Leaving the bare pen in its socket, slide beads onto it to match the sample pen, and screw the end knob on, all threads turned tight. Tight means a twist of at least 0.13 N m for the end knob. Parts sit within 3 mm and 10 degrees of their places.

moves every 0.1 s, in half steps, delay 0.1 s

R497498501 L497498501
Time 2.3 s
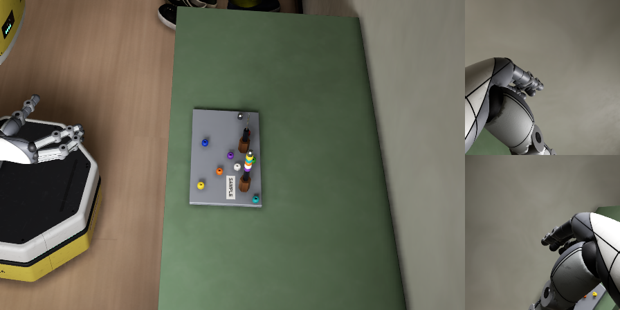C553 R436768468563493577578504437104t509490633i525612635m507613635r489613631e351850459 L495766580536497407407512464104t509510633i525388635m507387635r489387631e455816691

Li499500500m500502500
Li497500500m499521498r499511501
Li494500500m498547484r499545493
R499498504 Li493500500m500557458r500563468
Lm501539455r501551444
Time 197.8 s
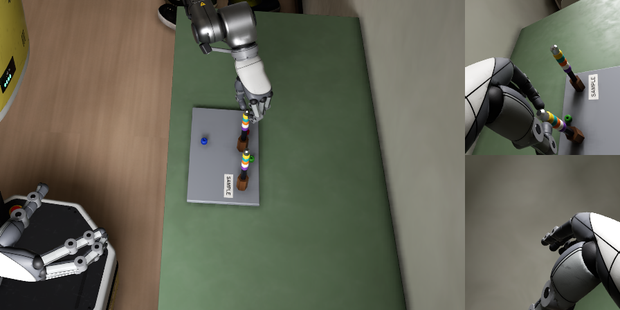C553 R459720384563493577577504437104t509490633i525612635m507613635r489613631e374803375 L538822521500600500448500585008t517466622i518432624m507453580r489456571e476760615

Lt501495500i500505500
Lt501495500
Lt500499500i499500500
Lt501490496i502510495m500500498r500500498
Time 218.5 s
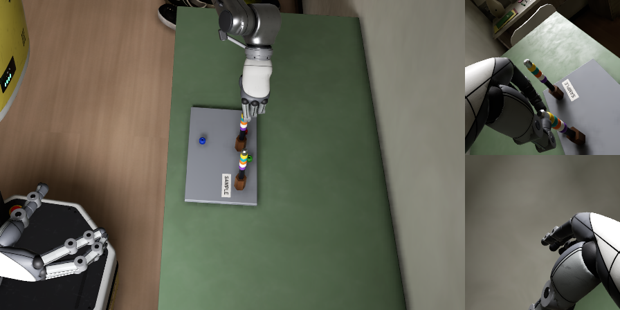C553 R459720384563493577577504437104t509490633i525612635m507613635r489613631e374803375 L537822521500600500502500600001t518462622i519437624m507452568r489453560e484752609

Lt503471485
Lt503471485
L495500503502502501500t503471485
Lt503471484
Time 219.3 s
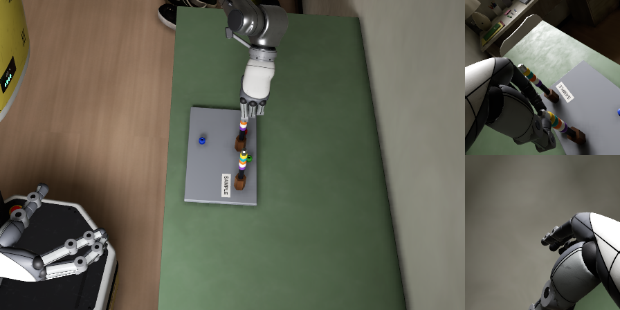C553 R459720384563493577577504437104t509490633i525612635m507613635r489613631e374803375 L537822521500600500513500599001t518462622i519437624m507452568r489453560e485752608

Lt503471484
Lt503471484
Lt503471484
Lt503471485
Lt501483493i503517491
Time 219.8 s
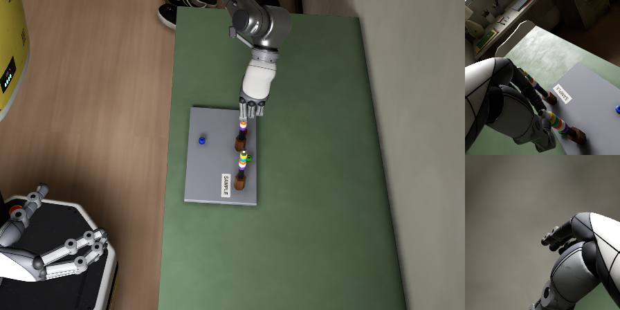C553 R459720384563493577577504437104t509490633i525612635m507613635r489613631e374803375 L537822521500600499520501598001t518462622i519437624m507452568r489453560e486752606

Lt500498499i500502499
Lt500501500i500499500
hold
Lt500501500i500499500
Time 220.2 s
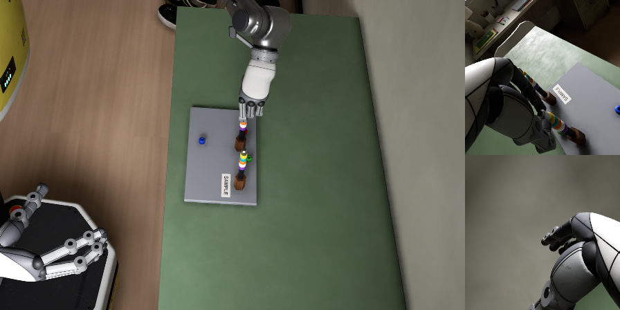C553 R459720384563493577577504437104t509490633i525612635m507613635r489613631e374803375 L537822521500600500520500598003t517463622i518436624m507452568r489453560e486752606

Lt500501500i500499500
Lt499504500i499496500
Lt499507499i499492499m500501505r500502505
Lt499505499i499494499m500502508
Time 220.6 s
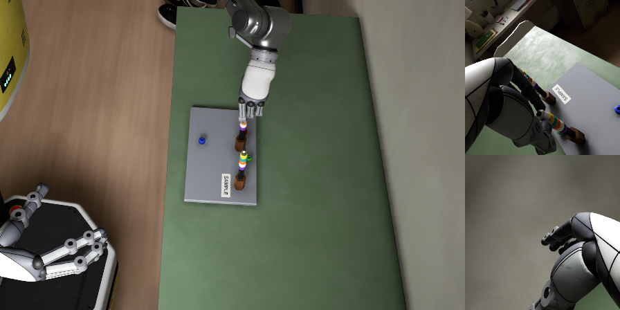C553 R459720384563493577577504437104t509490633i525612635m507613635r489613631e374803375 L537822521500600500520500598008t517466622i518433624m507452568r489453561e486752606

Lt500502500i500498500m500501509r500501506
Lm500500507r500501506
Li500501500r500501505
hold
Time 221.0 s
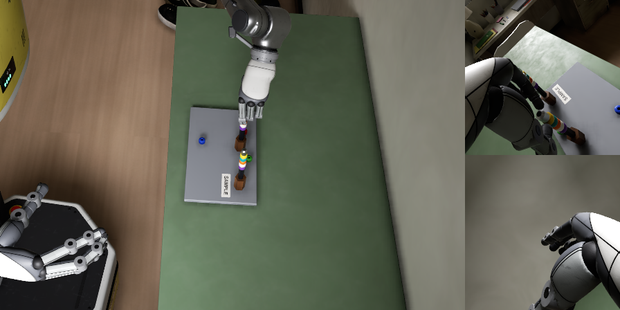C553 R459720384563493577577504437104t509490633i525612635m507613635r489613631e374803375 L537822521500600500520500598012t516470622i518429624m507453578r489456569e486752606

Lm499500501
Lr500500501
L497498503500482500500e496490511
L498500506503444499500
L498498506501430498500
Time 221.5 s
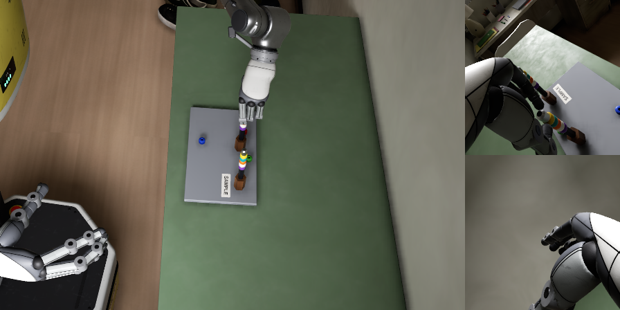C553 R459720384563493577577504437104t509490633i525612635m507613635r489613631e374803375 L537822521500600500515500599012t516470622i518429624m506453580r489456571e486752607

L495496503498456499500
hold
L498500499
hold
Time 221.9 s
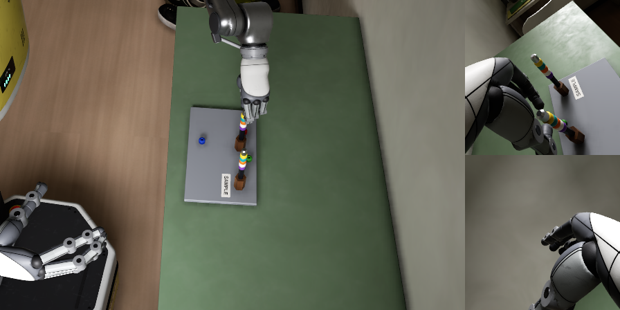C553 R459720384563493577577504437104t509490633i525612635m507613635r489613631e374803375 L537822521500600501483499599012t516470622i518429624m506453580r489456571e482750613

hold
hold
Lt500497500i500503500
Lt501495500i501505500
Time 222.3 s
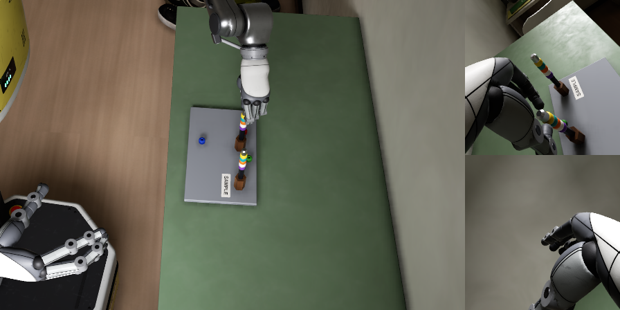C553 R459720384563493577577504437104t509490633i525612635m507613635r489613631e374803375 L537822521500600500484500599012t516470622i518429624m506453580r489456571e482750613

Lt501495500i501505500
Lt501495500i501506500
Lt501495500i500505500
Lt501495500i500505500
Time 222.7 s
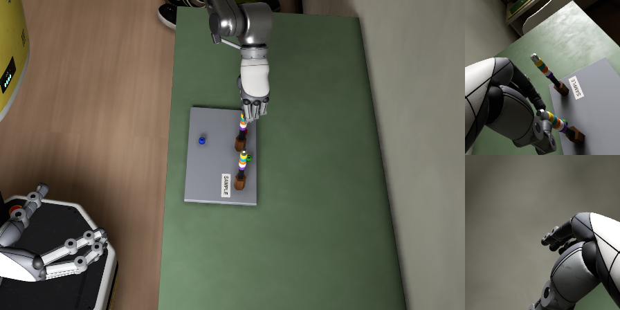C553 R459720384563493577577504437104t509490633i525612635m507613635r489613631e374803375 L537822521500600500484500599004t517464622i519435624m506454580r489456571e482750613

Lt500496499i500505498
Lt501486494i503516491m500499498r500500498
Lt503475488i506525484m501500496r500500497
Lt503471485i506527481r500500497
Lt504470484i507528480m500500497r500500497
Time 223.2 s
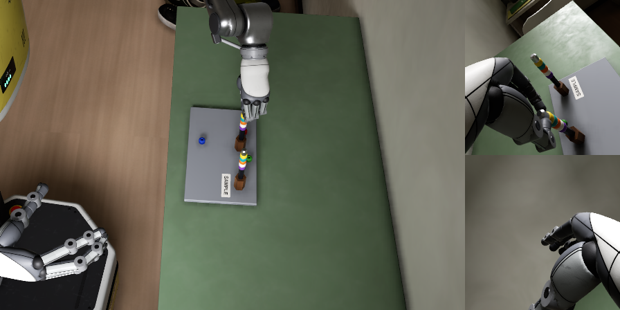C553 R459720384563493577577504437104t509490633i525612635m507613635r489613631e374803375 L537822521500600500484500599001t518462622i519437624m507453577r489456570e482750613

Lt504470484m500500497r500500497
Lt503470484m500500497r500500497
Lt503470484m500500497r500500497
Lt503472486i506527482m500500497r500499497
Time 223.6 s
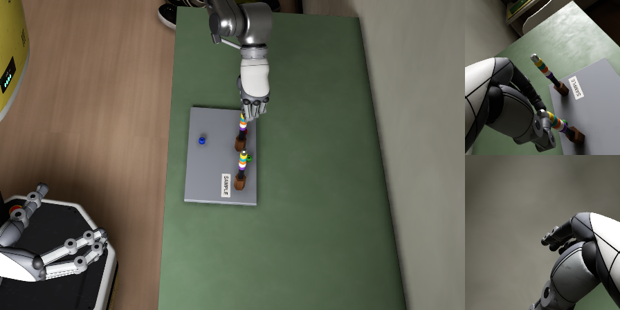C553 R459720384563493577577504437104t509490633i525612635m507613635r489613631e374803375 L537822521500600500484500599000t518462622i519437624m507453573r489456566e482750613

L497498501500506500500t502477489i505523486m500500497r500499497
L497500501500522500500t502482492i504518490m500500497r500499497
L498500499498526499500t501486494i503515492m500500497r500499497
L498498499500516500500t501486494m500499498
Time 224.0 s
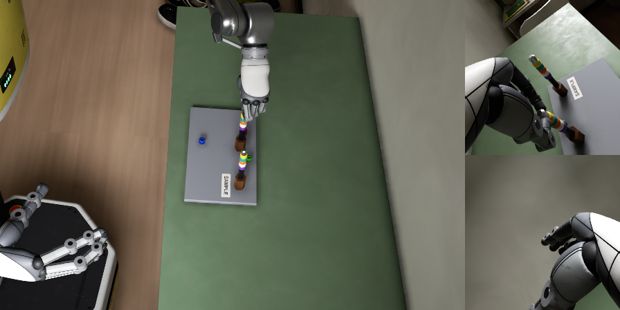C553 R459720384563493577577504437104t509490633i525612635m507613635r489613631e374803375 L537822521500600500490500599000t518461623i519437624m507453569r489455562e483750612

L497498501500506500500t501484493i503516491m500498499r500498499
Lt502481492i504519490
Lt502478490i505521488
L497500501500508500500t503474487i506525484
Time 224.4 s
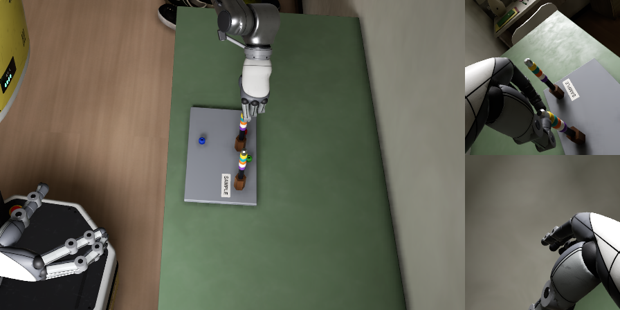C553 R459720384563493577577504437104t509490633i525612635m507613635r489613631e374803375 L537822521500600500497500600001t518461623i519437624m507451567r489453560e484750611

L497500501500522500500t503471485i506528482
L496500501500526500500t503470484i506529480r500501500
L496500501500518500500t503470484i507529480
L496500501t503470484
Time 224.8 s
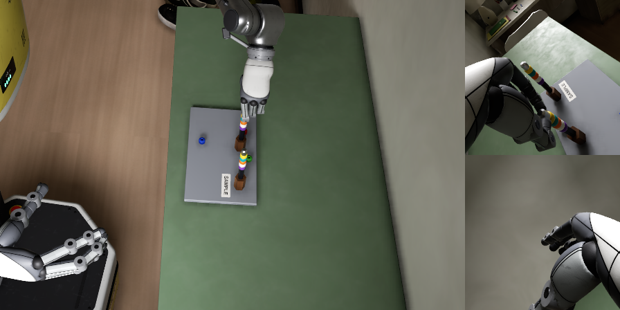C553 R459720384563493577577504437104t509490633i525612635m507613635r489613631e374803375 L537822521501600499510500600001t518461623i519437624m507451567r489453560e485751609

L496500501502502501500t503470484
Lt503471484
Lt503471484
L496500501500504500500t503470484
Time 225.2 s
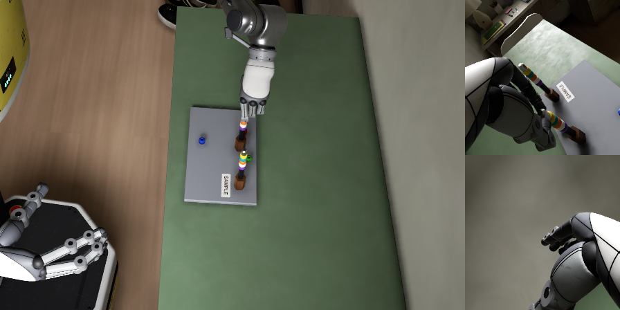C553 R459720384563493577577504437104t509490633i525612635m507613635r489613631e374803375 L537822521500600500511500599001t518461623i519437624m507451567r489454560e485751608

L496500501500512500500t503470484
L496500501500516500500t503470484
Lt503471484
Lt503471484
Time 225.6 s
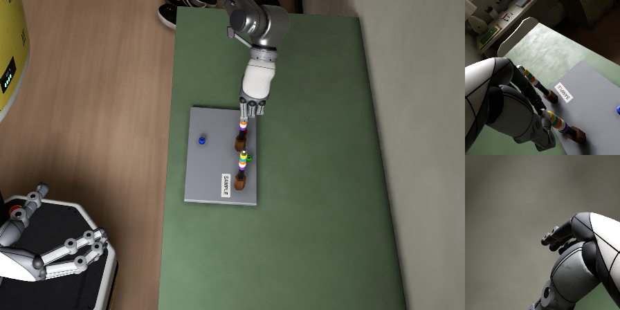C553 R459720384563493577577504437104t509490633i525612635m507613635r489613631e374803375 L537822521501600500518500598001t518461623i519437624m507451567r489454560e486751607

Lt503471484
Lt503471484
L494500500500506500500t503471484
L494500500500514500500t503471484
L496500501502516501500t503471484
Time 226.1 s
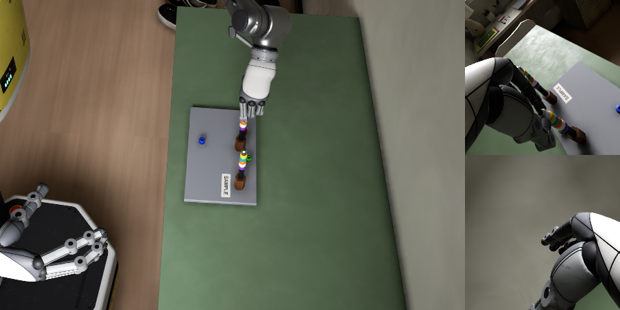C553 R459720384563493577577504437104t509490633i525612635m507613635r489613631e374803375 L537822521500600499520500598001t518461623i519437624m507451567r489454560e487751607

Lt503471484
Lt503471484
Lt503471484
Lt502471484
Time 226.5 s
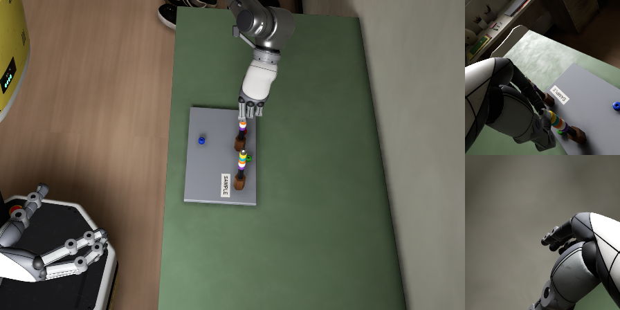C553 R459720384563493577577504437104t509490633i525612635m507613635r489613631e374803375 L537822521500600500526500596001t518461622i519437624m507451567r489454560e488751605

L495500503500504500500t502471484
L495500503500512500500t502471484
L496500501500516500500t502471484
Lt502471484
Lt502471484
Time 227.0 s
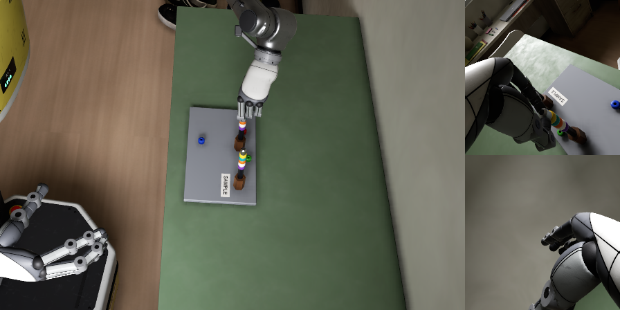C553 R459720384563493577577504437104t509490633i525612635m507613635r489613631e374803375 L537822521500600500533500594000t518461622i519437624m507451567r489454560e488752603

Lt502471484
Lt502471484
Lt501483493i504517491
Lt500498499i500502499
Lt500501500i500499500
hold
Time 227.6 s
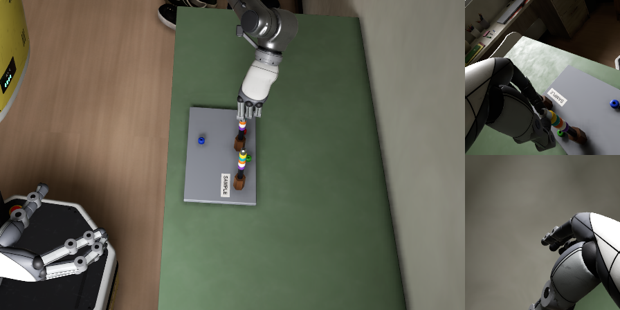C553 R459720384563493577577504437104t509490633i525612635m507613635r489613631e374803375 L537822521500600500534500594001t518461622i519437624m507451567r489454560e489752603

Lt500501500i500499500
Lt500501500i500499500
Lt499504500i499496500
Lt499508499i499492499m500501505r500502505
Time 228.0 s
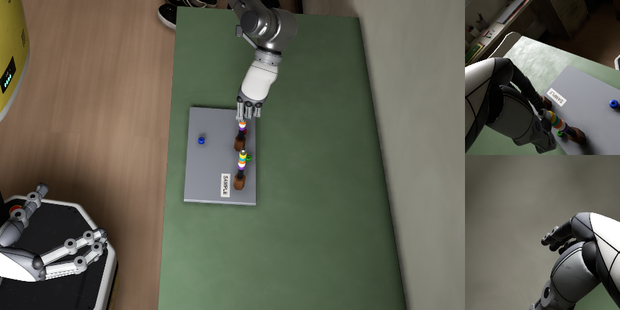C553 R459720384563493577577504437104t509490633i525612635m507613635r489613631e374803375 L537822521500600500534500594004t517464623i518435624m507451567r489454560e489752603

Lt499506499i499494499m500502508r500501507
Lt500503500i500498500m500501509r500500507
Lm500500507r500501506
Lr500502504
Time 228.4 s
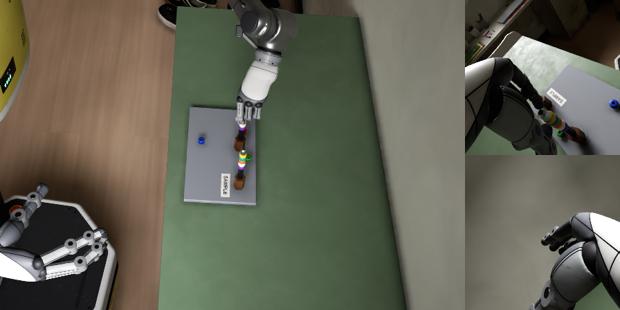C553 R459720384563493577577504437104t509490633i525612635m507613635r489613631e374803375 L537822521500600500534500594013t516470622i518429624m507453576r489455567e489752603

Lm499500503r500501503
hold
Lm500500501r500500501
L497498503
L494496506
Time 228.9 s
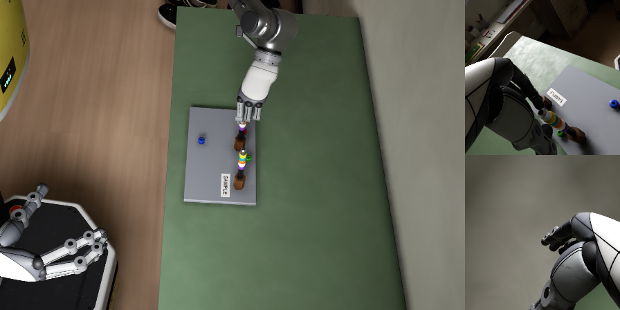C553 R459720384563493577577504437104t509490633i525612635m507613635r489613631e374803375 L537822521500600500534500594013t516470622i518429624m506453580r489456571e489752603

L494496506500482500500e492490516
L496498505501444498500
L498500506501412498500
L494500504498402499500e454516554
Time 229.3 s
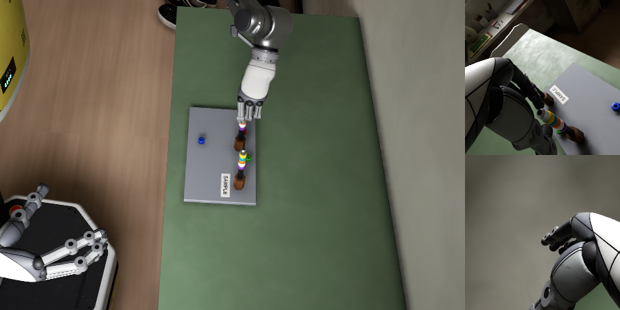C553 R459720383563493577577504437104t509490633i525612635m507613635r489613631e374803375 L537822521500600501517499599013t516470622i518429624m507453580r489457571e486750607

L493496502496416499500e452544541
L494496498497452497500
hold
hold
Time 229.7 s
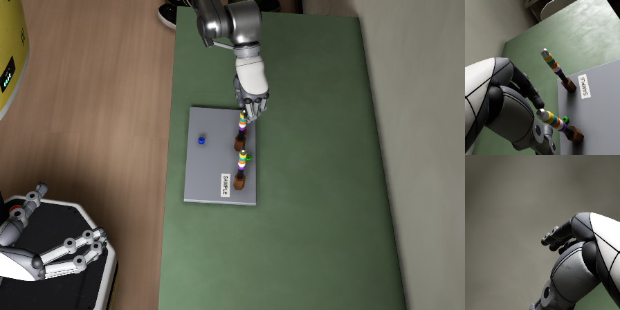C553 R459720384563493577577504437104t509490633i525612635m507613635r489613631e374803375 L536822522500600501462500593013t516470622i518429624m507453580r489457571e478755616

hold
L497500501
L497500501t500498500i500502500
Lt501495500i501506500
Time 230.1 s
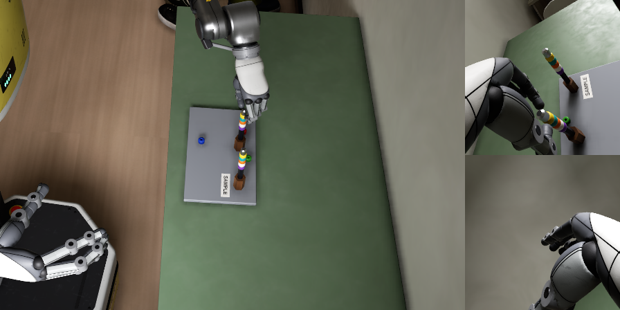C553 R459720384563493577577504437104t509490633i525612635m507613635r489613631e374803375 L536822521501600500462500593013t516470622i518429624m507453580r489457571e478755616

L500500500
Lt501495500i501506500
Lt501495500i500506500
Lt501495500i500506500
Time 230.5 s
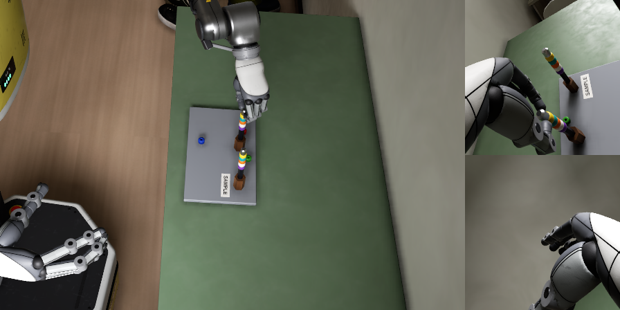C553 R459720384563493577577504437104t509490633i525612635m507613635r489613631e374803375 L536822521501600500462500593003t517464622i519436624m507453580r489457571e478756615

Lt500495498i500505497
Lt501484493i503516490m500500497r500500497
Lt503474487i506525482
Lt503471485i506527481m500500496r500500497
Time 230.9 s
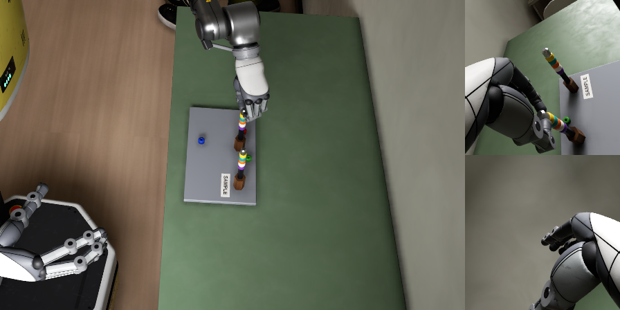C553 R459720384563493577577504437104t509490633i525612635m507613635r489613631e374803375 L536822521501600500462500593001t517463622i519438624m507453579r489456571e478756615

Lt503470485i506528481m500500497r500500497
Lt503470485m500500497r500500497
Lt503475488i505524485m500500497r500500497
Lt502480491i504519488m500500497r500499497
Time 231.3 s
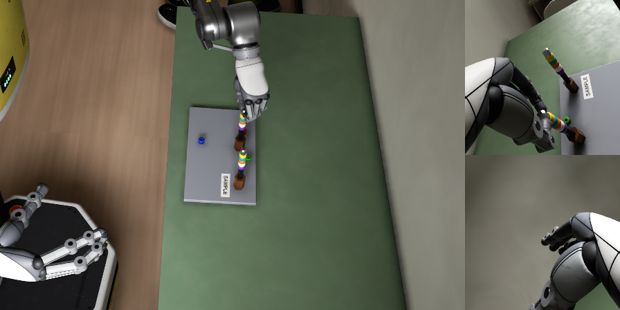C553 R459720384563493577577504437104t509490633i525612635m507613635r489613631e374803375 L536822521501600500462500593001t518462623i519438624m507453574r489456566e478756616

Lt501486494i502514492m500500497r500499497
Lt501486494m500500497r500499497
L497498501500502500500t501486494m500500497r500499497
L497498501500514500500t501486494m500499497
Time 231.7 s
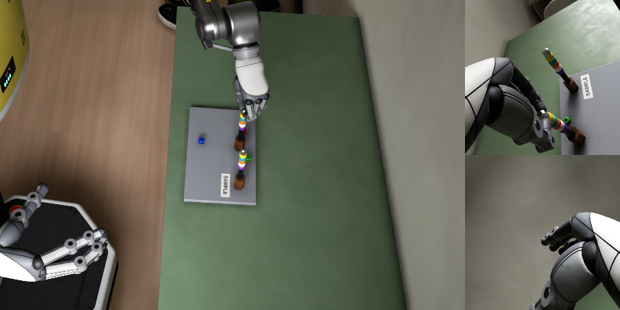C553 R459720384563493577577504437104t509490633i525612635m507613635r489613631e374803375 L536822521501600500462500593001t517463622i519438624m507453571r489455562e478756616

L499498502500526500500t501486494r500499499
L499498502499522502500t501486494m500499499r500499499
Lt501486494
Lt501486495
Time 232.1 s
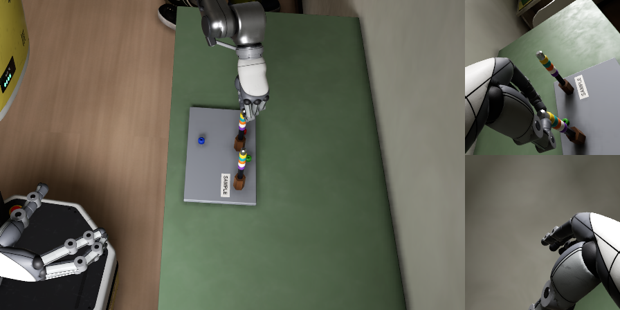C553 R459720384563493577577504437104t509490633i525612635m507613635r489613631e374803375 L536822521500600500474500597001t518462622i519438624m507452568r489454560e480753614

Lt501483493i503517491
L497498501500502500500t502479490i505521487
L497500501500516500500t502476488i502524485
L497500501500528500500t503473486i499525483
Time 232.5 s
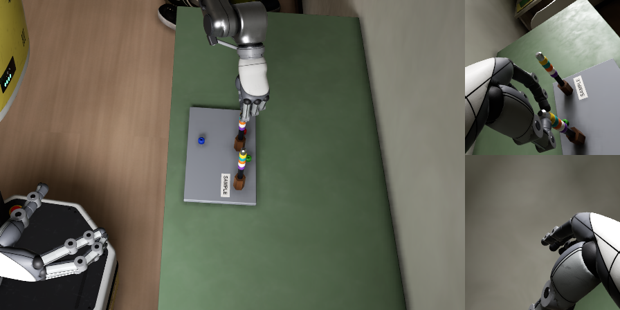C553 R459720384563493577577504437104t509490633i525612635m507613635r489613631e374803375 L536822521500600500475500597001t518462623i525438624m507452568r489454560e480753614

L499500502500522500500t504469484i505528480
L499500502t504469484i505528480
Lt504469483
Lt504469483
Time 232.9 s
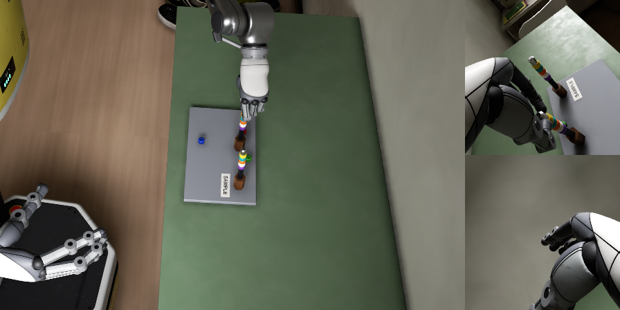C553 R459720384563493577577504437104t509490633i525612635m507613635r489613631e374803375 L536822521500600500489500599002t517463623i519438624m507452568r489454560e482752613

L499500502500502500500t504469483
L497500501500508500500t504469484
L497500501500514500500t504469484
L499500502500512500500t504469484
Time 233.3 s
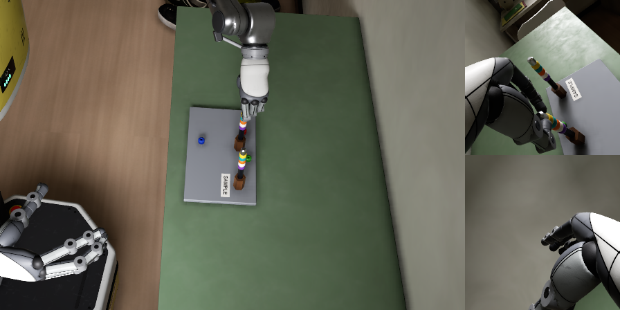C553 R459720384563493577577504437104t509490633i525612635m507613635r489613631e374803375 L536822521500600500491500600002t517463623i519438624m507452568r489454560e482752612

Lt504469484
L497500501t504469484
Lt504469483
L497500501500502500500t504469483
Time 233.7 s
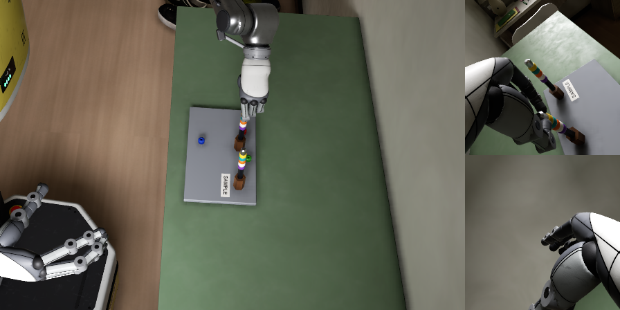C553 R459720384563493577577504437104t509490633i525612635m507613635r489613631e374803375 L536822521500600500497500600002t517463623i519438624m507452568r489454560e483751611

L499500502500516500500t504469484i506528481
L499500502500526500500t504469484
L499500502500522500500t504469483
L499500502t504469483
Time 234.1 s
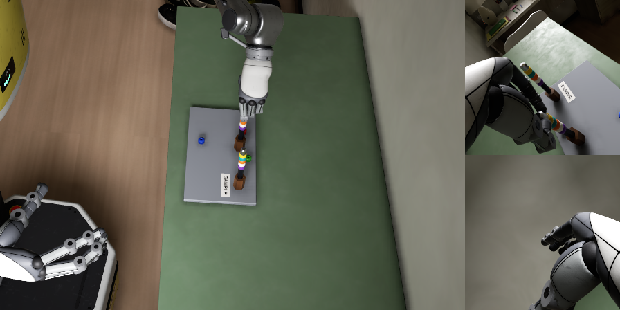C553 R459720384563493577577504437104t509490633i525612635m507613635r489613631e374803375 L536822521500600499510501600002t517463623i519438624m507452568r489454560e484752609

Lt504469483
Lt504469483
L499500502501502498500t504469483
L499500502503516499500t504469483
L499500502502528501500t504469483
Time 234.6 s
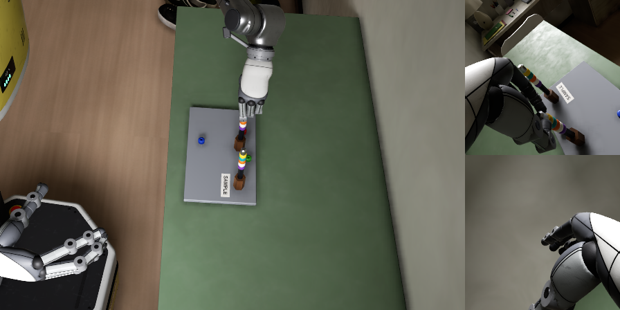C553 R459720384563493577577504437104t509490633i525612635m507613635r489613631e374803375 L536822521500600500512500599002t517463623i519438624m507452568r489454560e485752608

L501500503500522500500t504469483
Lt504470483
Lt504470483
L499500502t503470483
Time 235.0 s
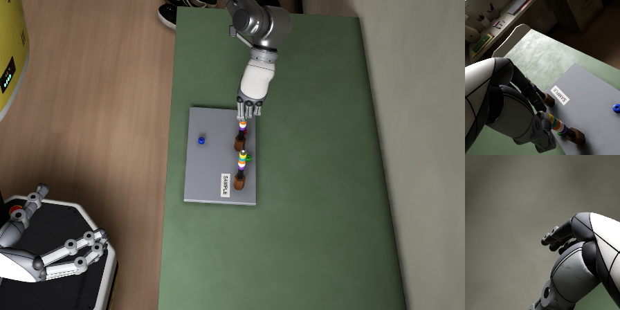C553 R459720383563493577577504437104t509490633i525612635m507613635r489613631e374803375 L536822521500600499524500597002t517463623i519437624m507452568r489454560e486752606

Lt503476489i505523486
Lt501492497i502508496
Lt500501500i500499500
hold
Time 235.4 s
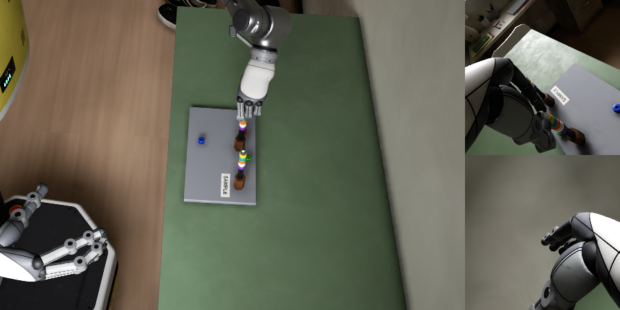C553 R459720384563493577577504437104t509490633i525612635m507613635r489613631e374803375 L536822521500600500524500597002t517463623i519437624m507452568r489454560e486752606

Lt500502500
Li500499500
Lt499503500i499497500
Lt499506500i499492500m500501504r500501503
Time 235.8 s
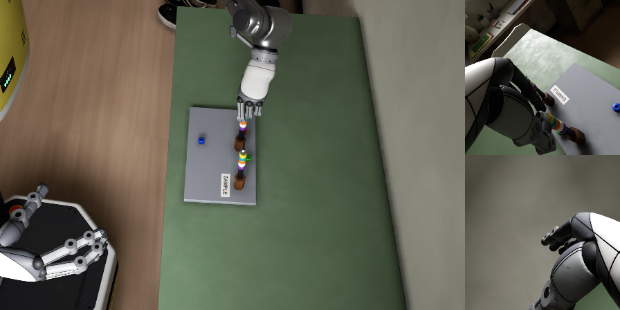C553 R459720384563493577577504437104t509490633i525612635m507613635r489613631e374803375 L536822521500600500524500597005t517465623i519436624m507452568r489454560e486752606

Li499493499m500501506r500502506
Lt500502499i500496499m500500506r500501507
Lm499500507r500501506
Li500501500m499500506r500501505
